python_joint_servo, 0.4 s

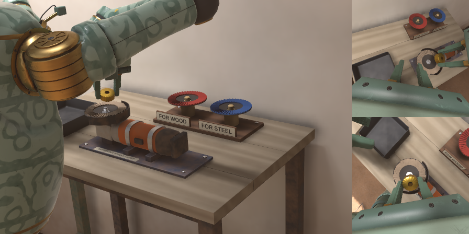R joints 112 22 -108 115 -116 64 -156, 437 13 158, 21 33 -92, 82 -57 -2, 39. L joints 78 55 -67 135 -145 88 15, 457 138 204, 50 -36 -79, -61 -79 -2, 34. Torso joints 308. Base. Camera -576 -980 645, 74 56 -38, 58 -81 -7
right.servo_j([1.952, 0.388, -1.878, 2.012, -2.022, 1.119, -2.720])
right.gripper.move(0.039)
left.servo_j([1.364, 0.958, -1.167, 2.363, -2.523, 1.535, 0.262])
left.gripper.move(0.034)
torso.move(0.308)
base.move(0.000, 0.000, 0.000)

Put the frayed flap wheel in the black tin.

right.servo_j([2.008, 0.663, -1.880, 2.173, -2.106, 1.110, -2.606])
right.gripper.move(0.029)
left.servo_j([1.293, 0.813, -1.264, 2.334, -2.697, 1.532, 0.340])
